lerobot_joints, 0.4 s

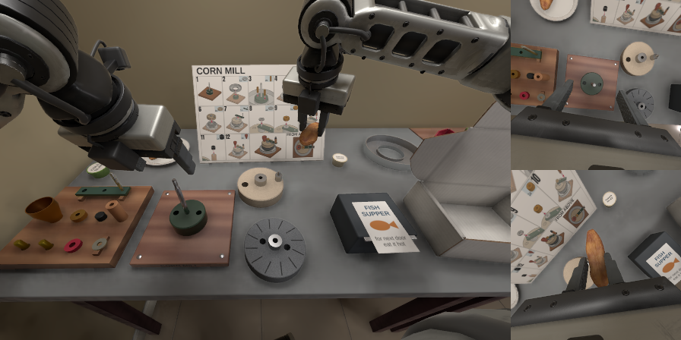R joints 107 51 -88 111 -94 106 106, 443 -251 201, 23 -25 -94, -74 -67 0, 30. L joints 83 28 -59 122 -104 107 64, 396 56 203, 38 -15 -91, -37 -93 0, 80. Torso joints 390. Base. Camera 120 -24 410, 71 -21 -67, -28 -96 0
{"right_j1.pos": 106.9, "right_j2.pos": 50.6, "right_j3.pos": -88.4, "right_j4.pos": 111.1, "right_j5.pos": -93.9, "right_j6.pos": 105.7, "right_j7.pos": 105.7, "right_grip.pos": 27, "left_j1.pos": 83.5, "left_j2.pos": 27.8, "left_j3.pos": -59.4, "left_j4.pos": 122.0, "left_j5.pos": -103.9, "left_j6.pos": 107.3, "left_j7.pos": 64.0, "left_grip.pos": 73, "t1.pos": 389.7, "forward.pos": 0.0, "left.pos": 0.0, "turn_left.pos": 0.0}

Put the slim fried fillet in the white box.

{"right_j1.pos": 106.9, "right_j2.pos": 50.5, "right_j3.pos": -88.4, "right_j4.pos": 111.0, "right_j5.pos": -93.9, "right_j6.pos": 105.8, "right_j7.pos": 105.8, "right_grip.pos": 26, "left_j1.pos": 83.5, "left_j2.pos": 27.9, "left_j3.pos": -59.3, "left_j4.pos": 122.1, "left_j5.pos": -103.9, "left_j6.pos": 107.2, "left_j7.pos": 64.0, "left_grip.pos": 73, "t1.pos": 389.7, "forward.pos": 0.0, "left.pos": 0.0, "turn_left.pos": -8.8}
